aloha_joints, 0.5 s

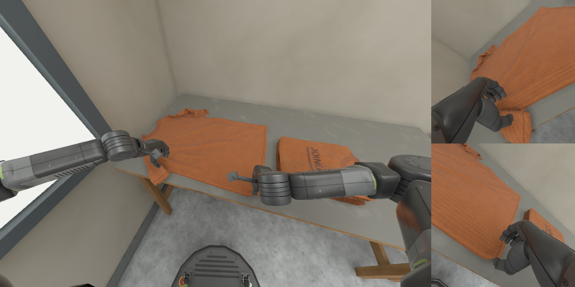R joints 76 43 -99 136 -148 97 -72, 365 -139 63, 0 0 -100, 97 -23 0, 42, tips 15 19 124, 21 75 126, 4 75 125, -13 75 122, -27 78 109. L joints 74 66 -86 119 50 -55 50, 459 247 82, 0 -1 -100, -97 24 0, 42, tips 15 -19 124, 21 -75 125, 4 -76 125, -12 -76 121, -28 -77 109. Torso joints 288. Base. Head 2 44. Camera 95 4 578, 69 2 -73, 4 -100 0
[1.300, 1.156, -1.503, 2.076, 0.870, -0.967, 0.873, 0.43, 0.015, -0.019, 0.124, 0.021, -0.075, 0.125, 0.004, -0.076, 0.125, -0.012, -0.076, 0.121, -0.028, -0.077, 0.109, 1.329, 0.745, -1.725, 2.367, -2.585, 1.690, -1.262, 0.44, 0.015, 0.019, 0.124, 0.021, 0.075, 0.126, 0.004, 0.075, 0.125, -0.013, 0.075, 0.122, -0.027, 0.078, 0.109, 0.288, 0.000, 0.000, 0.000, 0.035, 0.768]

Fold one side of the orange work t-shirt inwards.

[1.299, 1.152, -1.502, 2.078, 0.866, -0.972, 0.880, 0.44, 0.015, -0.019, 0.124, 0.021, -0.075, 0.125, 0.004, -0.076, 0.125, -0.012, -0.076, 0.121, -0.027, -0.078, 0.109, 1.330, 0.751, -1.725, 2.362, -2.585, 1.681, -1.268, 0.44, 0.015, 0.018, 0.124, 0.021, 0.075, 0.126, 0.004, 0.076, 0.125, -0.013, 0.076, 0.122, -0.027, 0.078, 0.109, 0.288, 0.000, 0.000, 0.000, 0.032, 0.769]
